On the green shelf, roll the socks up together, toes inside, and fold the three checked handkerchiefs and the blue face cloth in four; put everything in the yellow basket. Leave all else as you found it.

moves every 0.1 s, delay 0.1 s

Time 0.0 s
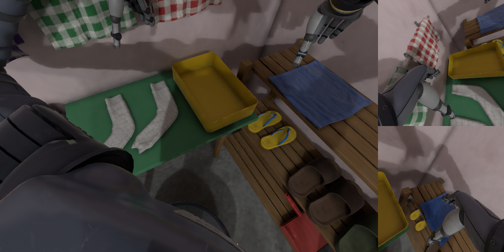C558 R573563347500600500555500583096t515488623i521606624m504606625r487607622l472604602e609538266 L468558355500600500445500416096t515512623i521394624m504394625r487393622l472396602e393558317 E534558

hold
E508490
E528465
E553432
E573406
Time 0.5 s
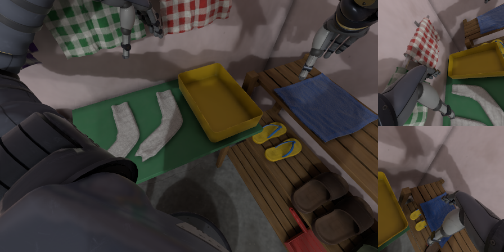C554 R580565341500600500560500580096t515488623i521606624m504606625r487607622l472604602e611540258 L476559356500600500440500420096t515512623i521394624m504394625r487393622l472396602e399560323 E538554

E581396
E573406
E551435
hold
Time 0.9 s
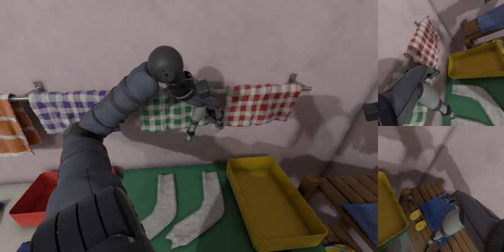C530 R611574306500600500583500556096t515488623i521606624m504606625r487607622l472604602e614549217 L517568353500600500417500444096t515512623i521394624m504394625r487393622l472396602e434569346 E556529

hold
hold
hold
hold
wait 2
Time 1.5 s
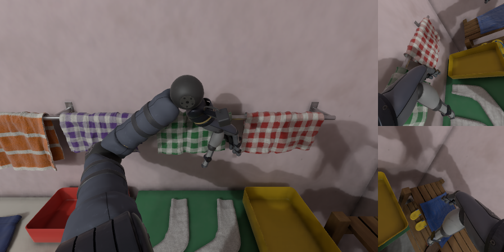C525 R616576298500600500586500551096t515488623i521606624m504606625r487607622l472604602e613550210 L525570351500600500414500449096t515512623i521394624m504394625r487393622l472396602e441570350 E560525

E489501
E465503
E433506
E401508
E377510
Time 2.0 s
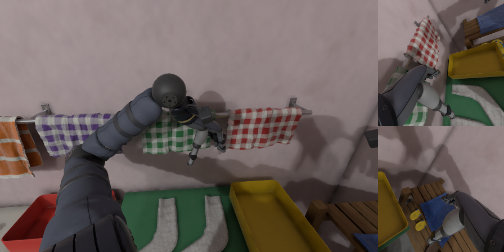C526 R606575312500600500579500561096t515488623i521606624m504606625r487607622l472604602e614550224 L509570353500600500421500438096t515512623i521394624m504394625r487393622l472396602e426570341 E553526

E363511
E363511
E377510
E402508
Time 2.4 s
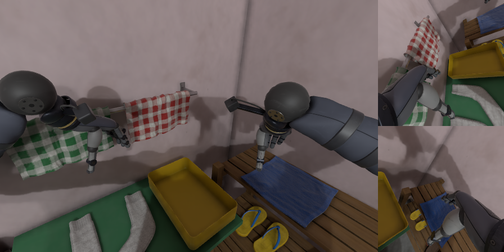C528 R544574354500600500534500594096t515488623i521606624m504606625r487607622l472604602e598549284 L441568337500600500466500406096t515512623i521394624m504394625r487393622l472396602e377569283 E520528

E437506
hold
hold
hold
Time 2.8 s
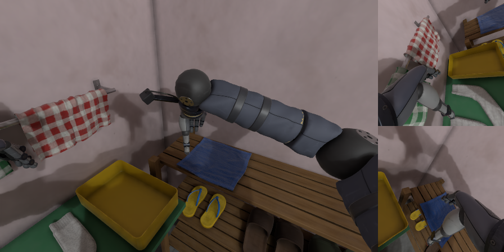C530 R499574361500600500500500600096t515488623i521606624m504606625r487607622l472604602e573548313 L407568309500600500500500400096t515512623i521394624m504394625r487393622l472396602e365568237 E501530

hold
hold
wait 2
E489501
E464503
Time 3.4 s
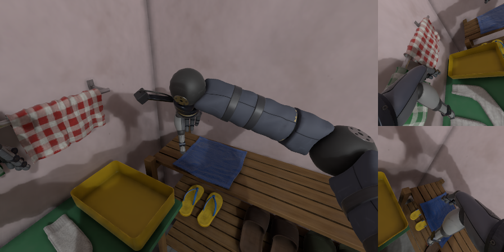C530 R497573361500600500499500600096t515488623i521606624m504606625r487607622l472604602e572548314 L406568308500600500502500400096t515512623i521394624m504394625r487393622l472396602e365568235 E500530

E431506
E399509
E377511
E367512
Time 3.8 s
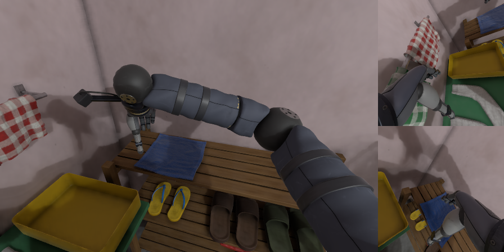C532 R456573352500600500468500595096t515488623i521606624m504606625r487607622l472604602e542548331 L386567274500600500532500405096t515512623i521394624m504394625r487393622l472396602e369568192 E482532

E371512
E390510
E421507
hold
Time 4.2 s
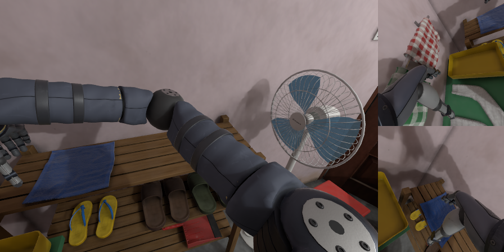C535 R398572311500600500424500565096t515488623i521606624m504606625r487607622l472604602e483547337 L378566208500600500576500435096t515512623i521394624m504394625r487393622l472396602e406567129 E451534

hold
hold
hold
hold
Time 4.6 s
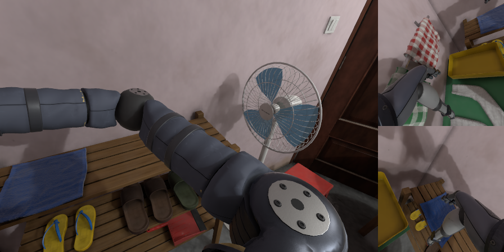C535 R390572300500600500418500557096t515488623i521606624m504606625r487607622l472604602e472546334 L381566195500600500583500444096t515512623i521394624m504394625r487393622l472396602e417566119 E445535

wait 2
E502500
E514500
E534500
E560500
E585500
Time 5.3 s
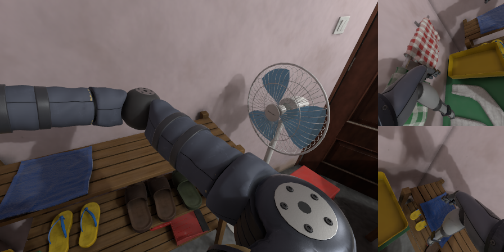C535 R394572306500600500421500561096t515488623i521606624m504606625r487607622l472604602e478546336 L379566202500600500579500439096t515512623i521394624m504394625r487393622l472396602e411566124 E448535

E608500
E629500
E647500
E661500
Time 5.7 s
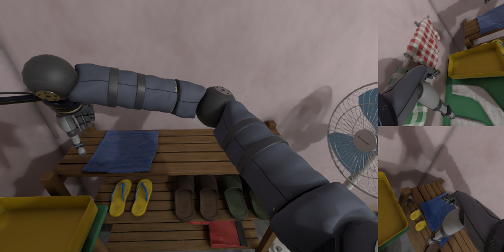C535 R437572344500600500454500589096t515488623i521606624m504606625r487607622l472604602e526546336 L380566256500600500546500411096t515512623i521394624m504394625r487393622l472396602e376566172 E473535

E670500
E675500
E676500
E672500
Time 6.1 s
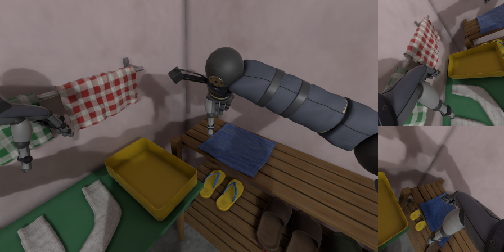C535 R532572358500600500525500597096t515488623i521606624m504606625r487607622l472604602e592546293 L431566331500600500475500403096t515512623i521394624m504394625r487393622l472396602e372566271 E515535

E663500
E650500
E633500
E613500
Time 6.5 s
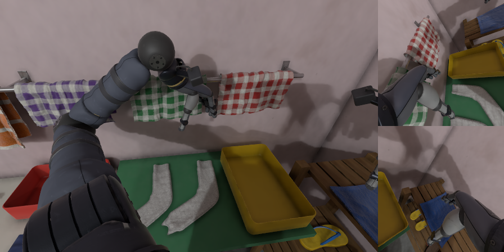C535 R612572305500600500583500555096t515488623i521606624m504606625r487607622l472604602e614546217 L519566353500600500417500445096t515512623i521394624m504394625r487393622l472396602e435566348 E557535

E590500
E565500
E538500
hold
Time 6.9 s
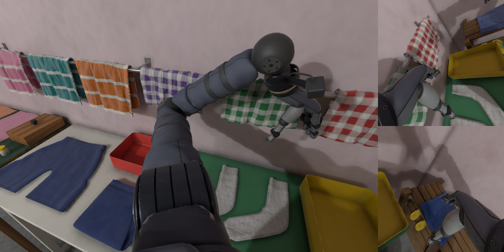C535 R635572251500600500599500515096t515488623i521606624m504606625r487607622l472604602e599546171 L571566335500600500401500485096t515512623i521394624m504394625r487393622l472396602e493566366 E582535

hold
hold
hold
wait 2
E499501
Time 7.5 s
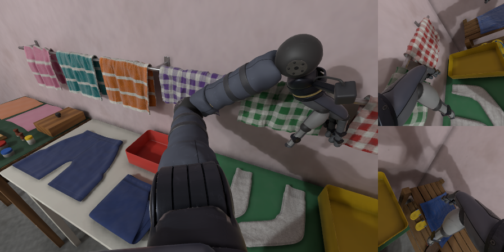C535 R636572243500600500600500508096t515488623i521606624m504606625r487607622l472604602e595546165 L577566330500600500400500492096t515512623i521394624m504394625r487393622l472396602e502566366 E586535

E484509
E456525
E423543
E399556
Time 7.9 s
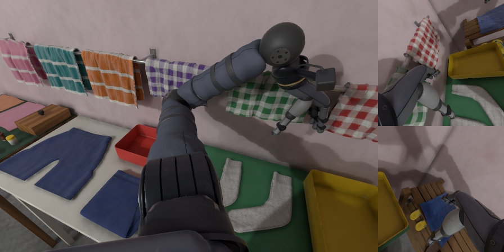C538 R634570258500600500598500519096t515488623i521606624m504606625r487607622l472604602e601545176 L566564338500600500402500481096t515512623i521394624m504394625r487393622l472396602e487565366 E580538

E391560
E404553
E434537
hold
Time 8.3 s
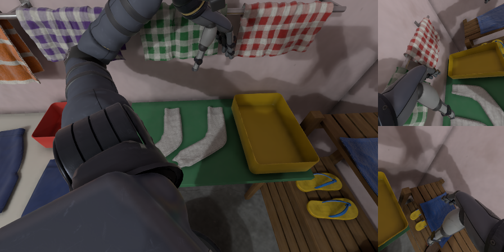C552 R609565314500600500581500559096t515488623i521606624m504606625r487607622l472604602e614540225 L513559358500600500419500441096t515512623i521394624m504394625r487393622l472396602e430560349 E554552

hold
hold
hold
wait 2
L502502493500501500500
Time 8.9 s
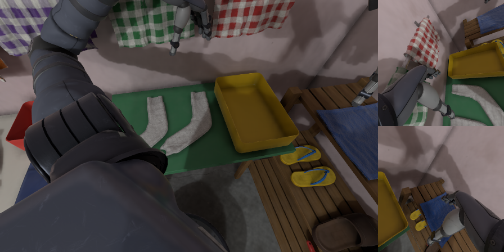C555 R602564323500600500576500565096t515488623i521606624m504606625r487607622l472604602e614539235 L503559359500600500424500435096t515512623i521394624m504394625r487393622l472396602e421559343 E550555

L504504484500502500500
L507507476500503500500
L510509472500504500500
L514511473500505500500
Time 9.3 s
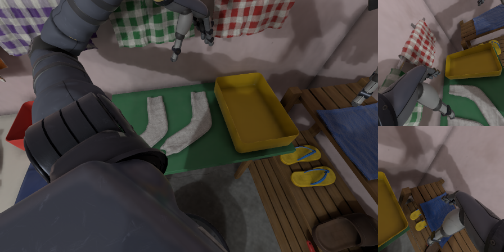C555 R602564323500600500576500565096t515488623i521606624m504606625r487607622l472604602e614539235 L505561353500600500422500437096t515512623i521394624m504394625r487393622l472396602e421559343 E550555

L518512476500506500500
L523513481500506500500
L527514485499506500500
L529515487499506500500
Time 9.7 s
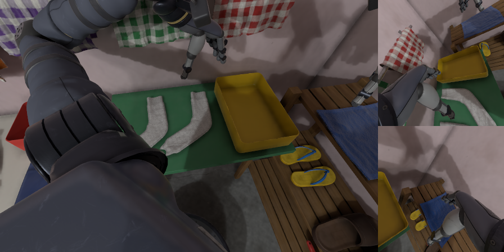C555 R602564323500600500576500565096t515488623i521606624m504606625r487607622l472604602e614539235 L513566342500600501417500444096t515512623i521394624m504394625r487393622l472396602e420549344 E550555

L530515488500506499500
L531515489500506499500e522450501
L530515490500506499500e528459503
L525513492500505499500
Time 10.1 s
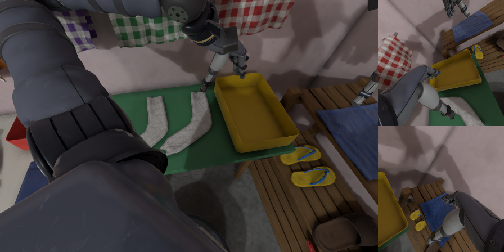C555 R602564323500600500576500565096t515488623i521606624m504606625r487607622l472604602e614539235 L526573337499600500413499452096t515512623i521394624m504394625r487393622l472396602e426523343 E550555

L518508494500504499500
L509504497
hold
hold
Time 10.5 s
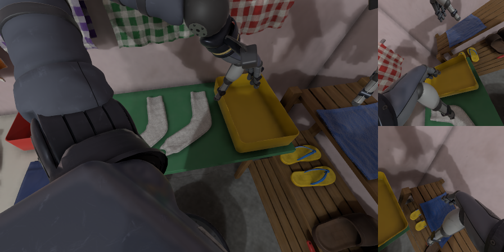C555 R602564323500600500576500565096t515488623i521606624m504606625r487607622l472604602e614539235 L534577334499600500410500457096t515512623i521394624m504394625r487393622l472396602e435513344 E550555

hold
hold
R500499499
R500496499e500496500 Le501498502
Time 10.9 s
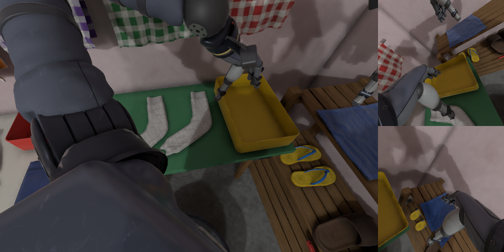C555 R602564323500600500576500565096t515488623i521606624m504606625r487607622l472604602e614539235 L534577334500600500410500457096t515512623i521394624m504394625r487393622l472396602e435513344 E550555

R500493500e500492500 L500500500
R500492500e500491500 Le502493502
R500490500e500491500 L500501500e502492502
R500487500e500488500 Le503491504
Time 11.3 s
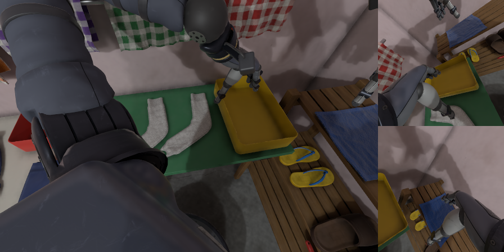C555 R602564323500600500576500565096t515488623i521606624m504606625r487607622l472604602e614539235 L534580334500600500410500457096t515512623i521394624m504394625r487393622l472396602e435514345 E550555

R500486500e500485500 Le504489504
R500484500e500484500 Le504488504
R500482499e500483500 Le505488505
R500481499e500481500 Le506487506
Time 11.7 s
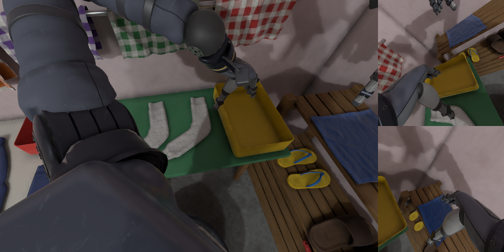C555 R602564323500600500576500565096t515488623i521606624m504606625r487607622l472604602e614540235 L534586334500600500410500457096t515512623i521394624m504394625r487393622l472396602e437516346 E550555

R500481500e500480500 Le506487506
R500480500e500480500 Le506487506
R500479500e500480500 Le507487506
R500478500e500479500 Le507488506
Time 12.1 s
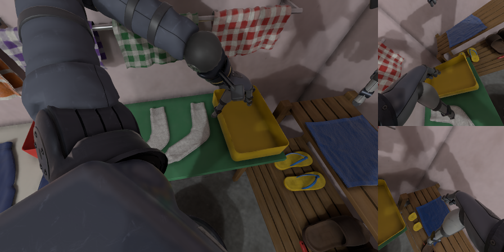C555 R602564323500600500576500565096t515488623i521606624m504606625r487607622l472604602e614540235 L534595334500600500410500457096t515512623i521394624m504394625r487393622l472396602e440519349 E550555

R500478500e500479500 Le507489506
R500479500e500480500 Le507489506
R500479500e500480500 Le508489506
R500480500e500480500 Le508489506
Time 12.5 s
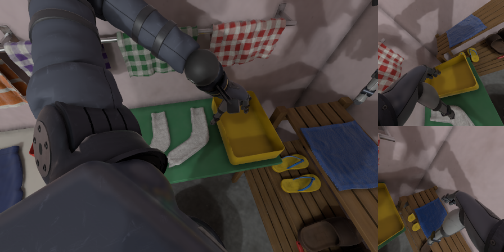C555 R602563323500600500576500565096t515488623i521606624m504606625r487607622l472604602e614539235 L534604334500600500410500457096t515512623i521394624m504394625r487393622l472396602e443523352 E550555

R500482499e500481500 Le508490506
R500483499e501482500 Le508490506
R500484500e501483500 Le508490505
R500487500e500485500 Le506492504
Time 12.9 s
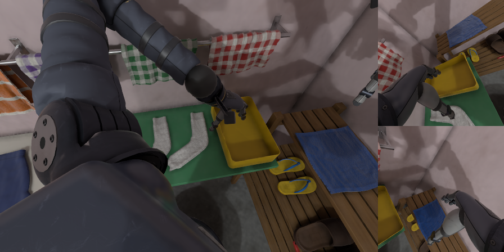C555 R602564323500600500576500565096t515488623i521606624m504606625r487607622l472604602e614540235 L534613334500600500410500457096t515512623i521394624m504394625r487393622l472396602e447527354 E550555

R500489500e500488500 L500499500e504495503
R500490500e500490500 Le503496502
R500492500e500493500 Le502496502
R500495499e500494500
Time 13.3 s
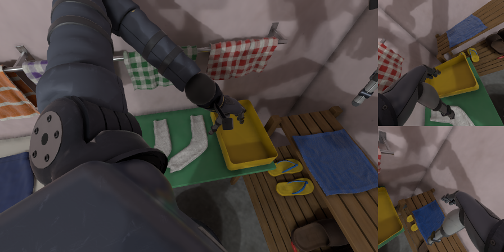C555 R602564323500600500576500565096t515488623i521606624m504606625r487607622l472604602e614539235 L534618334500600500410500457096t515512623i521394624m504394625r487393622l472396602e449529356 E550555

Re500496500
R500499500
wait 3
R499500500500500501500
R495502501501500503500
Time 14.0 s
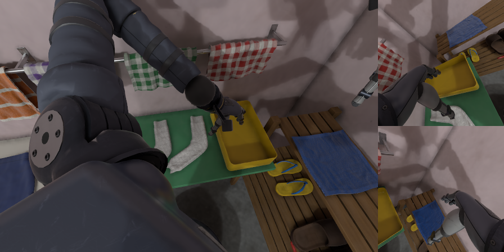C555 R602564323500600500576500565096t515488623i521606624m504606625r487607622l472604602e614539235 L534619334500600500410500457096t515512623i521394624m504394625r487393622l472396602e450530356 E550555

R490505503503500507500
R484508505505499512500
R478509506507500517500e503515497
R471510506508501523500e504518495
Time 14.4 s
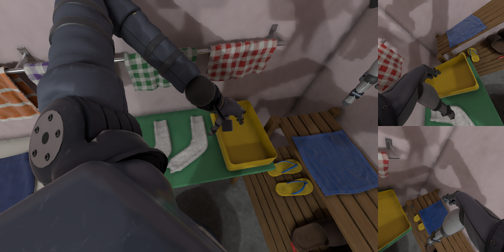C555 R597566324489599504575506566096t515488623i521606624m504606625r487607622l472604602e614542235 L534619334500600500410500457096t515512623i521394624m504394625r487393622l472396602e450530356 E550555

R466508506509501528500e504522494
R461504505510502533500e504525492
R458498504510504539500e503528492
R457489502509506544500e502532490
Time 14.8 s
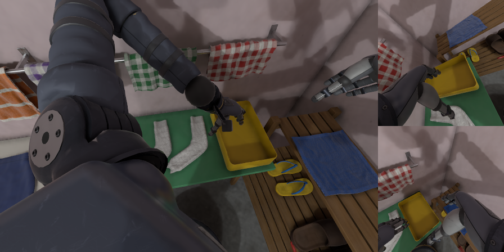C555 R580570327450585517570528566096t515488623i521606624m504606625r487607622l472604602e616552232 L534620334500600500410500457096t515512623i521394624m504394625r487393622l472396602e450530356 E550555

R460479499508508548500e501534488
R466469496506509553500e500536485
R476462492504509557500e498539482
R489455488501509560500e496539480
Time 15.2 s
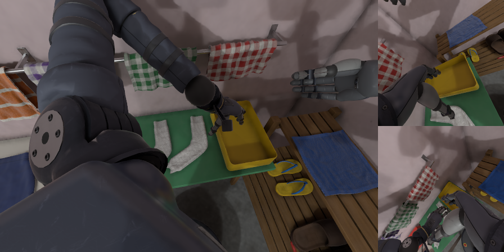C555 R561559328410529533543563564096t515488623i521606624m504606625r487607622l472604602e617566227 L534619334500600500410500457096t515512623i521394624m504394625r487393622l472396602e450530356 E550555

R503451484498509563500e495538477
R519451481496507566500e493538475
R534455479495505568500e490538473
R547461477495504567500e488535473
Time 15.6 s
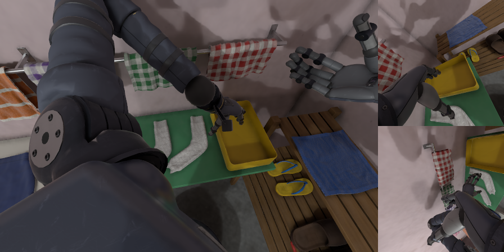C555 R563535322429447545480578560096t515488623i521606624m504606625r487607622l472604602e615583217 L534619334500600500410500457096t515512623i521394624m504394625r487393622l472396602e450530356 E550555

R557471475497503565500e487532473
R563482475499503562500e486529474
R567494475499504558500e485527476
R568507475500504556500e484524477
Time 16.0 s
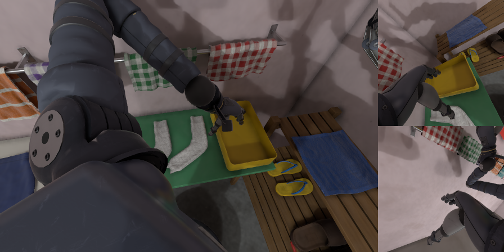C555 R589521312506415553425531558096t515488623i521606624m504606625r487607622l472604602e610596205 L534619334500600500410500457096t515512623i521394624m504394625r487393622l472396602e450530356 E550555

R566520475500505555500e484522478
R566535475498505557500e483521476
R557545473498505554500e483519477
R546554473497506551500e483516478
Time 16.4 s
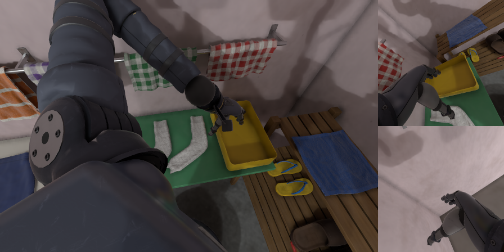C555 R621530302569450552430468563096t515488623i521606624m504606625r487607622l472604602e604605194 L534619334500600500410500457096t515512623i521394624m504394625r487393622l472396602e450530356 E550555

R535561472495506550500e483514477
R524565472495506548500e484512478
R513567471494506545500e484510478
R503566470493506542500
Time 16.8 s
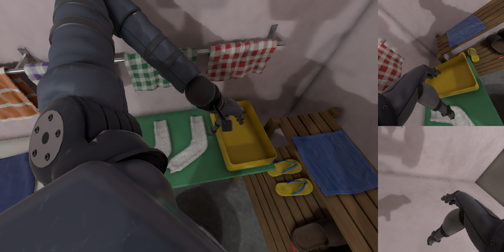C555 R638559289587517547474434571096t515488623i521606624m504606625r487607622l472604602e597611184 L534619334500600500410500457096t515512623i521394624m504394625r487393622l472396602e450530356 E550555

R494563470492506540500
R486558469491507537500
R480552469490506534500
R477547469490505530500
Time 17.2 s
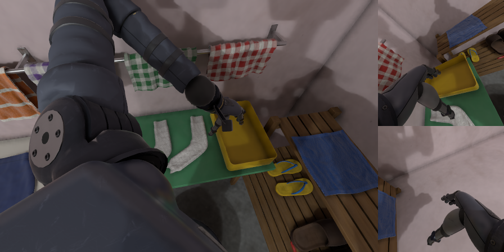C555 R635589275563570534521442579096t515488623i521606624m504606625r487607622l472604602e590614174 L534619334500600500410500457096t515512623i521394624m504394625r487393622l472396602e450530356 E550555

R475540470490505527500
R473534471490505524500
R474528473490504521500
R476523476490504518500
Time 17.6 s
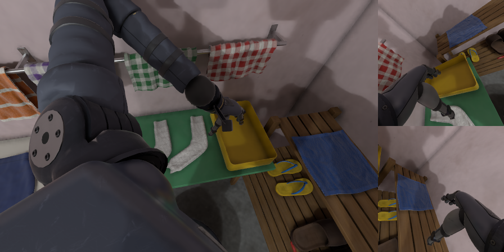C555 R623608261530594518546469583096t515488623i521606624m504606625r487607622l472604602e585614166 L534619334500600500410500457096t515512623i521394624m504394625r487393622l472396602e450530356 E550555

R478518479491503516500
R482513482493502513500
R486510485494502509500
R489507489496501507500
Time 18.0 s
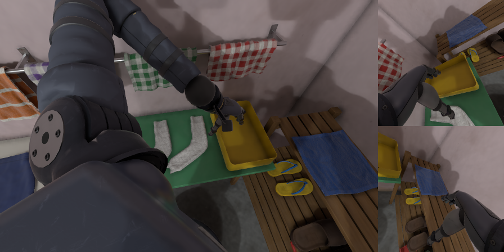C555 R612617251507600505555492583096t515488623i521606624m504606625r487607622l472604602e583614162 L534619334500600500410500457096t515512623i521394624m504394625r487393622l472396602e450530356 E550555

R493504493497500504500
hold
R499500500500500501500
R500500500
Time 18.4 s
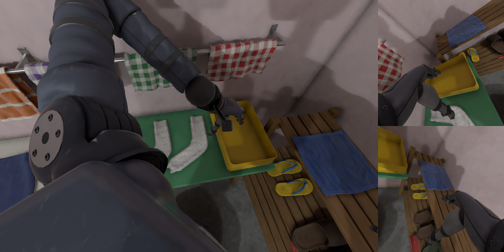C555 R609619247501600500556500583096t515488623i521606624m504606625r487607622l472604602e582614161 L534619334500600500410500457096t515512623i521394624m504394625r487393622l472396602e450530356 E550555

hold
hold
B500500503
B500500510
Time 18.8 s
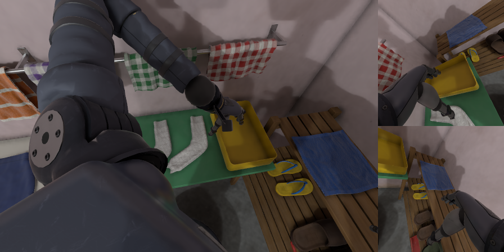C555 R609619247500600500556500583096t515488623i521606624m504606625r487607622l472604602e582614160 L534619334500600500410500457096t515512623i521394624m504394625r487393622l472396602e450530356 E550555

B500500519
B500500529
R499500501 B500500538
L498500500 B500500547
